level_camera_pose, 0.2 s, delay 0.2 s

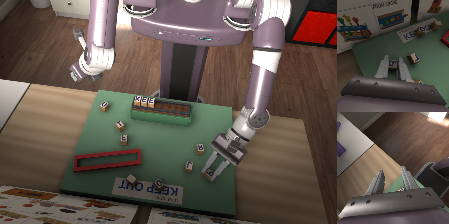R -254 582 572, -47 75 46, 70 0 71, 48. L 167 711 287, -49 72 -50, -71 0 70, 25. Base. Camera 765, 4 81 59, 100 -5 0
R437646393453575546570500571048 L542678322451572450429500570025 B500500500

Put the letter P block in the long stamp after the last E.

L540668325449572452432501573021
